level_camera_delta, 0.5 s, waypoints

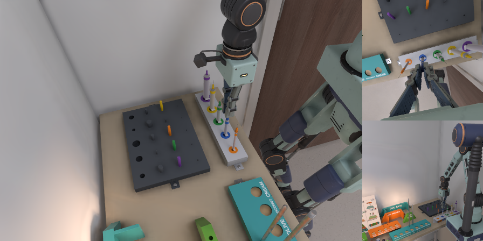R 103 485 467, -1 100 0, -27 0 96, 8. Base. Camera 608, -5 75 66, 100 6 0

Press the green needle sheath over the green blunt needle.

R500501500500500500511 B500500500
